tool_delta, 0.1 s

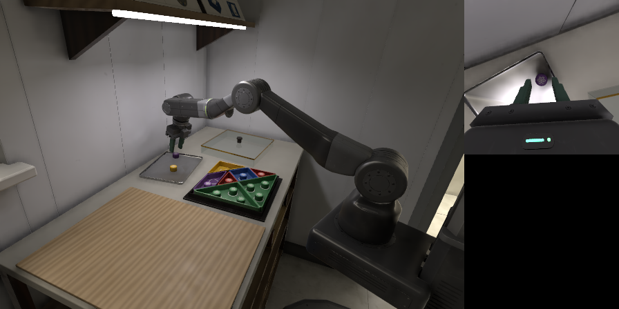R -231 494 1108, -20 97 14, 59 0 81, 42. Base. Camera 548, 2 42 91, 100 -6 0

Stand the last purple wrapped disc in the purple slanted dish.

R498499507 B500500500
